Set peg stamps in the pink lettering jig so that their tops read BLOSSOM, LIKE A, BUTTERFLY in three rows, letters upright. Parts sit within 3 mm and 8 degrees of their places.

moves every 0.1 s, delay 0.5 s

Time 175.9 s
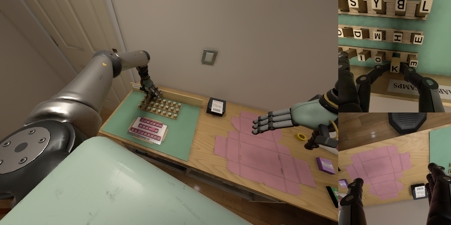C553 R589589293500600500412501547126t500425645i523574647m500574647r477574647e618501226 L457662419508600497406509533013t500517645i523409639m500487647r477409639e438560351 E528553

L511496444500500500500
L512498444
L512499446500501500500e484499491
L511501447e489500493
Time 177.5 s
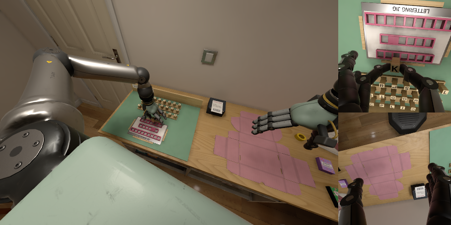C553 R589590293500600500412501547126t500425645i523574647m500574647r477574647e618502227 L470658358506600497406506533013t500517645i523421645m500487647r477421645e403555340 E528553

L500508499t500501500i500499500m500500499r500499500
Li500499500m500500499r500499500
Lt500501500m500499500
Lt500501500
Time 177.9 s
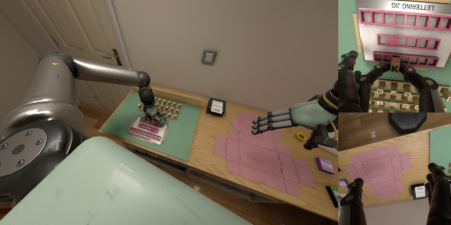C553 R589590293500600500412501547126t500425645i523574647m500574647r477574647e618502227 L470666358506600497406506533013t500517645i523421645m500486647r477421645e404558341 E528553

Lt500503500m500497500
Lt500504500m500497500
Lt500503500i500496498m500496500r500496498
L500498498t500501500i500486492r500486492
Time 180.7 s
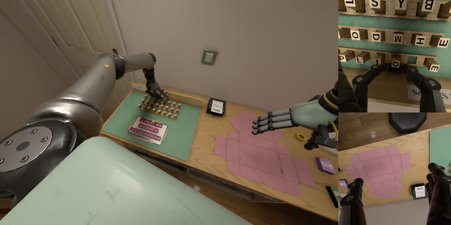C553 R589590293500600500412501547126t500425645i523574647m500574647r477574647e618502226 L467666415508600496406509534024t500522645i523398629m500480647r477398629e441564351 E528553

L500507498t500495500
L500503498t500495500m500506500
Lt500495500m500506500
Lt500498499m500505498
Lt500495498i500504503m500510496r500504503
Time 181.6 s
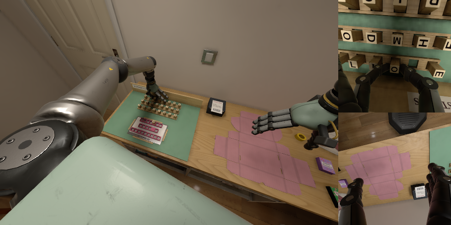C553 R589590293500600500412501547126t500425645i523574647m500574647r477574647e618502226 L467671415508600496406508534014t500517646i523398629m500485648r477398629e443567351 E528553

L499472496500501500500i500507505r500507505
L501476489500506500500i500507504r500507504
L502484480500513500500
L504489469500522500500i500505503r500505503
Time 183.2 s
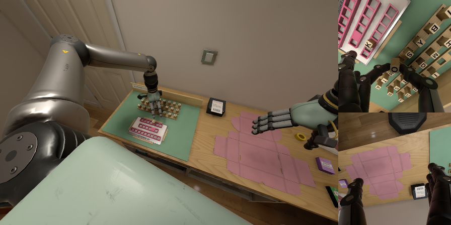C553 R589590293500600500412501547126t500425645i523574647m500574647r477574647e618502227 L474656372501600493491507599013t500517645i523419644m500486647r477419644e415548346 E528553

hold
L500499499
hold
L500501499
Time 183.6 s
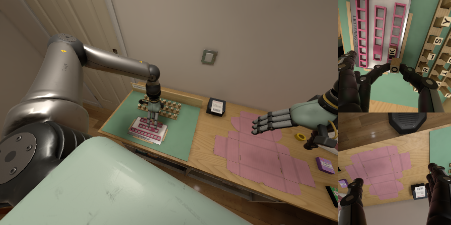C553 R589590293500600500412501547126t500425645i523574647m500574647r477574647e618502227 L476658357498600494530507595013t500517645i523419644m500486647r477419644e416548346 E528553

L500509499
L499518499499499499500
L499521499e502519501
L499519499500500500500t500493498i500501500m500511496r500501500
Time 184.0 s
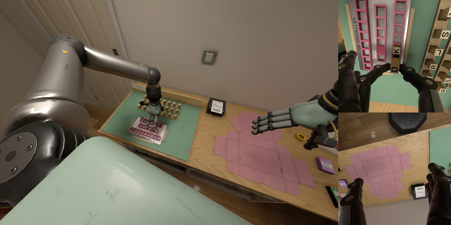C553 R589590293500600500412501547126t500425645i523574647m500574647r477574647e618502227 L476658356497600494534507594013t500517645i523419644m500486647r477419644e416548346 E528553

L500514499t500498499m500504499
L500508499t500501500i500499500m500499500r500499500
Li500499500r500499500
Lt500501500m500499500
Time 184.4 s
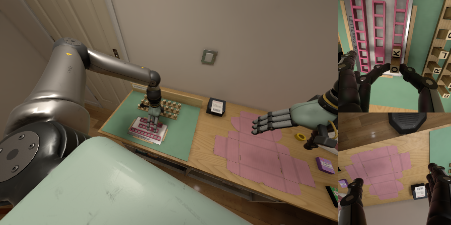C553 R589590293500600500412501547126t500425645i523574647m500574647r477574647e618502227 L476664356498600493533508594013t500517645i523419644m500486647r477419644e417550347 E528553

hold
L500500499t500503500m500497500
Lt500505500m500496500
Lt500503500i500496498r500496498
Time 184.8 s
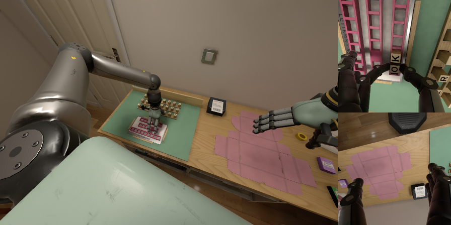C553 R589588293501600500412501547126t500425645i523574647m500574647r477574647e618501226 L476668356498600493533508594015t500518645i523419644m500485647r477419644e418554347 E528553

Li500488493r500488493
L500497499i500488492m500499499r500488492
L500490499i500490493r500490493
L500484500i500490493r500490493
L504483507i500490493r500490493
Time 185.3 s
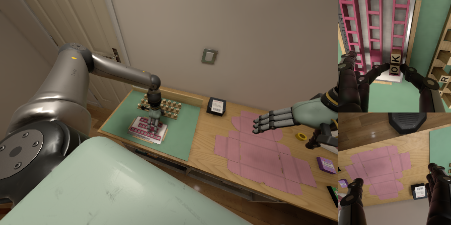C553 R589588293500600500412501547126t500425645i523574647m500574647r477574647e618501226 L476668356498600493533508594021t500521645i523419644m500482647r477419644e418554347 E528553

L508485516
L514489528i500497497r500497497
L518493538
L522496545499500501500i500497497r500497497
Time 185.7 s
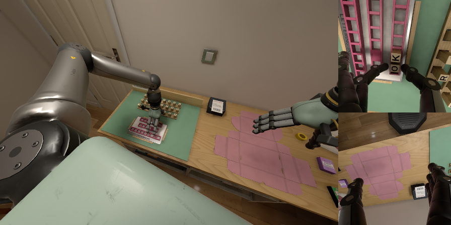C553 R589588293500600500412501547126t500425645i523574647m500574647r477574647e618501226 L476666356498600493533508594024t500522645i523406636m500480646r477406636e417552347 E528553

L523498547e544500510
L521500542i500496496r500496496e542503507
L517502536i500496496r500496496e539506504
L512505526
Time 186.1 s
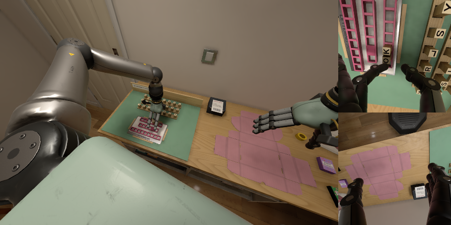C553 R589588294501600500412501547126t500425645i523574647m500574647r477574647e618501227 L480660365498600493534508594024t500522645i523400631m500480646r477400631e424551349 E528553

L508506518
L503508508
L500508502
L499505499
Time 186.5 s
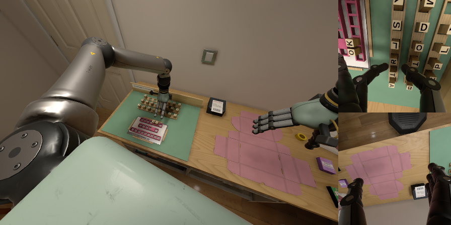C553 R589589293500600499412501547126t500425645i523574647m500574647r477574647e618501226 L489661385497600491533509594024t500522645i523400632m500480646r477400632e441552352 E528553

hold
hold
Re501497504 L499506499500501500500
L500512500t500497499i500497498m500501500r500497498
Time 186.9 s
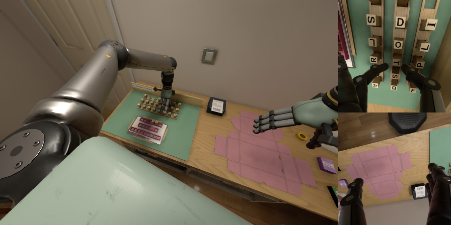C553 R589588293501600500412501547126t500425645i523574647m500574647r477574647e618501226 L492663391497600491533509594024t500522645i523400631m500480646r477400631e447554352 E528553

L500511500t500494499m500504500
L500507499t500494500
L499502499t500495500m500504500
Lt500495500m500504500
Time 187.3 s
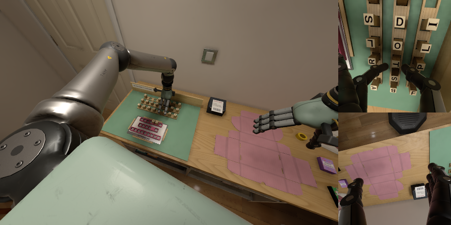C553 R589588293500600500412501547126t500425645i523574647m500574647r477574647e618501226 L492665392497600492534509594024t500522645i523400631m500480646r477400631e448555352 E528553

Lt500499500m500502500
Lt500496498i500502502m500507497r500502502
Lt500493497i500506505m500512495r500506505
Lt500492497m500513495
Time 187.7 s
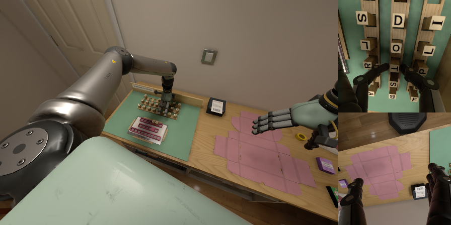C553 R589589293500600499412501547126t500425645i523574647m500574647r477574647e618501226 L492671392497600491534509594017t500518645i523398630m500483646r477398630e450559352 E528553

L500496499t500492497i500506505r500506505
L500489499i500506505r500506505
L500480499i500507505r500507505
L500472499i500507505r500507505
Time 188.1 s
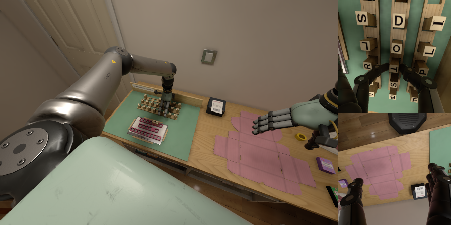C553 R589589293500600500412501547126t500425645i523574647m500574647r477574647e618501226 L492671392497600492534509594015t500516645i523398629m500484647r477398629e449559352 E528553

L496473494
L489480488i500505503r500505503
L480487479
L472491470
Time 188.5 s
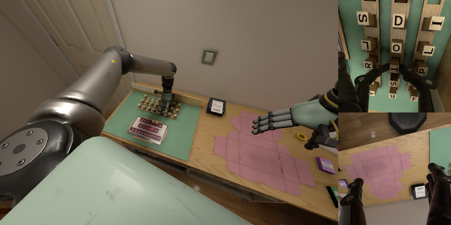C553 R589589293500600500412501547126t500425645i523574647m500574647r477574647e618501226 L492669392497600491534509594013t500516645i523405635m500485646r477405635e449558352 E528553

L465494463i500503501r500503501
L461495459500500500500e450492488
L459496457i500503502r500503502
L458497455500500500500i500505502r500505502
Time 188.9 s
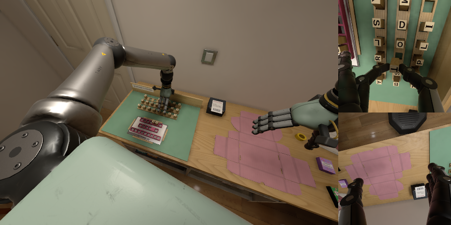C553 R589589293500600500412501547126t500425645i523574647m500574647r477574647e618501226 L489658388497600492534509594013t500516645i523413641m500485646r477413641e438550351 E528553

L459499455
L460501456500500500500i500502501r500502501
L463502459i500502501r500502501e458507474
L467503464e465507475
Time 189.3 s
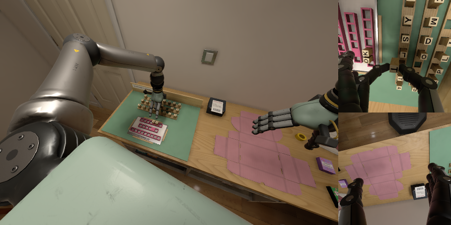C553 R589589293500600500412501547126t500425645i523574647m500574647r477574647e618501226 L474655372497600493534508594013t500516645i523417643m500485646r477417643e416547346 E528553

L474504470e473506479
L482505479e482508485
L490505488
hold
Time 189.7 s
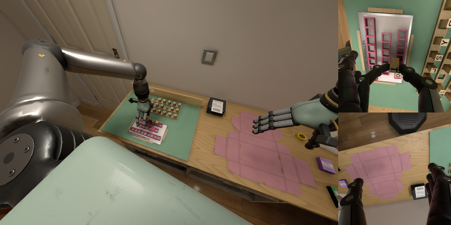C553 R589589293500600500412501547126t500425645i523574647m500574647r477574647e618501227 L456655354498600493534507594013t500516645i523421645m500485646r477421645e395550334 E528553

hold
L500499499
hold
L500503499
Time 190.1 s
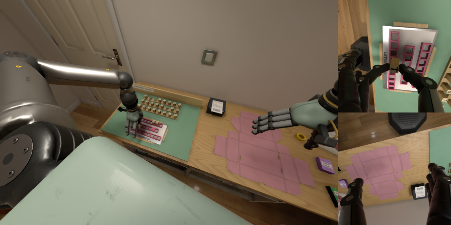C553 R590589294501600500412501547126t500425645i523574647m500574647r477574647e619502227 L446658343497600493534507594013t500516645i523423645m500485646r477422645e386554327 E528553

L501512500500499500500
L500519500
Re500501502 L500520500e506510505
L500516499t500496498m500506498
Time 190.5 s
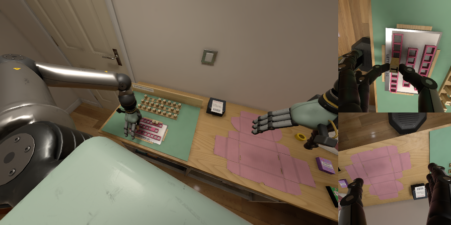C553 R589590294500600499412501547126t500425645i523574647m500574647r477574647e618502227 L446658342497600493534508594013t500516645i523423645m500485646r477423645e385554326 E528553

L500511498t500499500m500501500
L500505499t500501500m500499500
L500501499t500501500
Lt500501500m500499500
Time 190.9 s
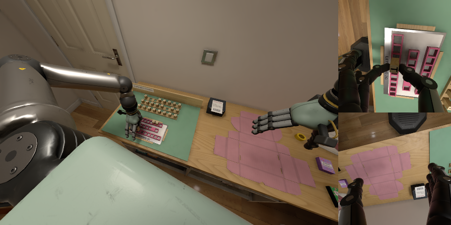C553 R590589294501600500412501547126t500425645i523574647m500574647r477574647e618502227 L446664343497600493533508594013t500516645i523423645m500485646r477423645e388556329 E528553

Lt500501500
Lt500503500m500497500
Lm500498500
Lt500503500i500492496r500492496
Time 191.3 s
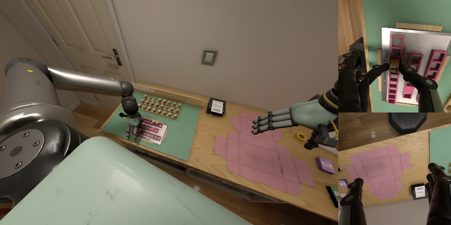C553 R589589294501600500412501547126t500425645i523574647m500574647r477574647e619502227 L446669342497600493533508594016t500517645i523423645m500483646r477423645e388557329 E528553

L500495499i500486492r500486492
L500487499i500483490r500486492
L500483504t500501500i500487491r500487491
L500483512i500489492r500489492
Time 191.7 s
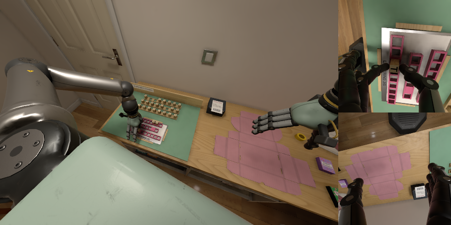C553 R589589294500600500412501547126t500425645i523574647m500574647r477574647e618502227 L446669342497600493533508594021t500519645i523423645m500481646r477423645e388557329 E528553

L500486525i500492494r500491493
L499491538r500494495
L498495547i500498498
L498496554i500499499r500498498
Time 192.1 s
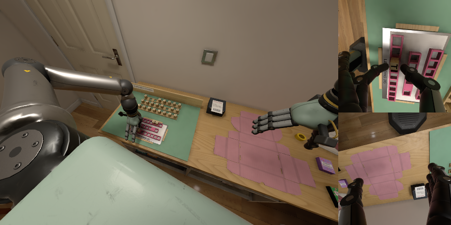C553 R589589294500600500412501547126t500425645i523574647m500574647r477574647e618502227 L446665343497600493533507594022t500521645i523408637m500481646r477409638e387557328 E528553

L498496557
L498497557500500501500i500497497
L498499556
L498501557500500500500
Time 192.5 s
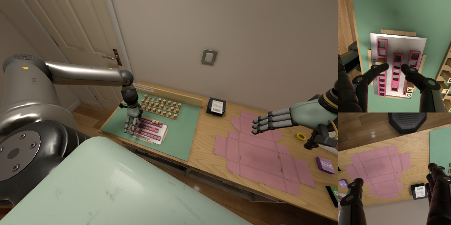C553 R590589294501600500412501547126t500425645i523574647m500574647r477574647e619502227 L445660359497600493533508594023t500521645i523398630m500481646r477399630e391555332 E528553

L498502553
L498503547
L498504537
L499505526
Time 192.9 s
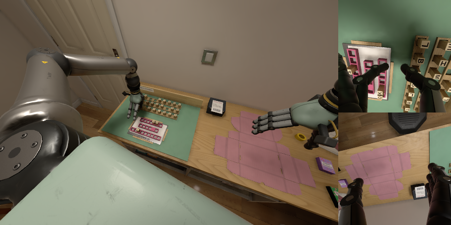C553 R589589294501600500412501547126t500425645i523574647m500574647r477574647e619502227 L444660381497600492533509594023t500521645i523399631m500481646r477398629e400554338 E528553

L499507514
L499508505
L499507500
hold
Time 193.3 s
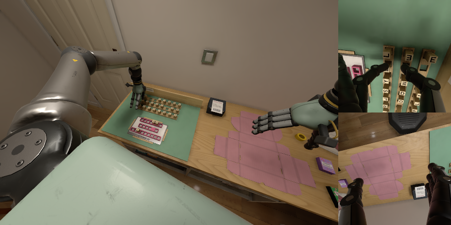C553 R589589293501600500412501547126t500425645i523574647m500574647r477574647e618502226 L443662403497600491534510594023t500521645i523399631m500481646r477398629e418556347 E528553

hold
hold
L500504499
L500510499501501500500t500498500i500498498m500501500
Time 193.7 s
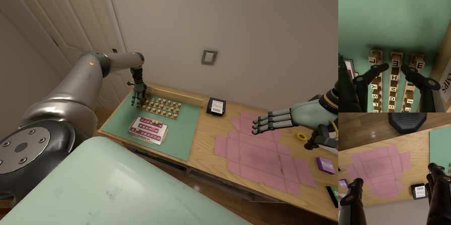C553 R589589293501600500412501547126t500425645i523574647m500574647r477574647e618502226 L443666409497600491533509594023t500521645i523399631m500481646r477398629e428561350 E528553

L500511498t500494500m500505500
L500507498
Lt500494500m500505500
Lt500499500m500501500
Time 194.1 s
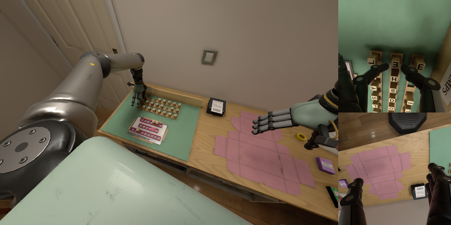C553 R589589293501600500412501547126t500425645i523574647m500574647r477574647e618502226 L443666409497600491533509594023t500521645i523399631m500481646r477398629e428561350 E528553

Lt500497499i500498498m500506498r500501501
Lt500494497i500501501m500511496r500503503
L500498498t500491496i500505504m500514494r500506505
L500492498i500507505r500506505
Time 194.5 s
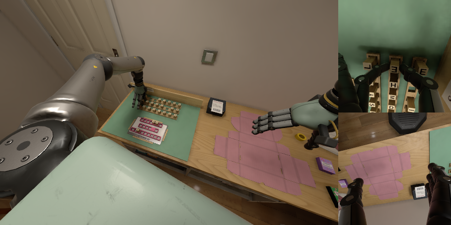C553 R589589293501600500412501547126t500425645i523574647m500574647r477574647e618502226 L443671409497600492534509594015t500517645i523400631m500484647r477398629e430564350 E528553

L500484498t500491497i500507505r500506505
L500476498i500507505m500513495r500506505
L500471496500499501500i500507504r500507505e496482501
L502476488500493500500i500507504r500507504e488483499
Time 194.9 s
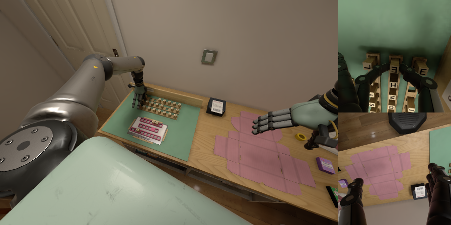C553 R589589293501600500412501547126t500425645i523574647m500574647r477574647e618502226 L443671409497600492534508594013t500516645i523402633m500485646r477400631e429564350 E528553

Re500500502 L504484477499486500500i500505503r500507504e477489494
L506491463500478500500i500506503r500507504e463495488
L508493451500471500500r500507504e456497483
L511491444500465499500r500507504
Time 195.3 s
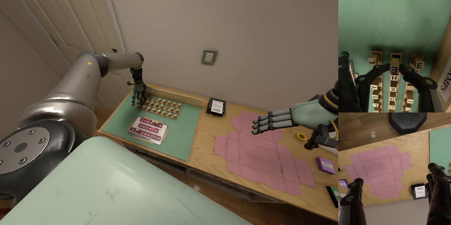C553 R589590293501600500412501547126t500425645i523574647m500574647r477574647e619502226 L443662409497600492534508594013t500516645i523411640m500485646r477408637e426558349 E528553

L512494438500462500500i500503501
L512497436500460500500
L513498437500460500500
L513500437499460500500
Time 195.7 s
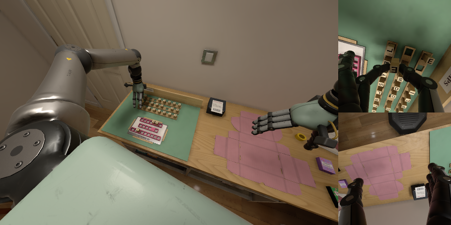C553 R589589293500600499412501547126t500425645i523574647m500574647r477574647e618502226 L446657395499600492503508600013t500516645i523419644m500485646r477416642e410554343 E528553

L512501438499461500500
L511502444500465499500
L509504452500471499500
L507505464499478500500
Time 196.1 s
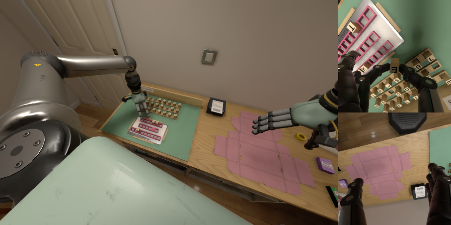C553 R589589293500600500412501547126t500425645i523574647m500574647r477574647e619502227 L451655368503600494446506584013t500516645i523422645m500485646r477421645e393556333 E528553

L505505477499486500500
L503504489499493500500
hold
L500499499
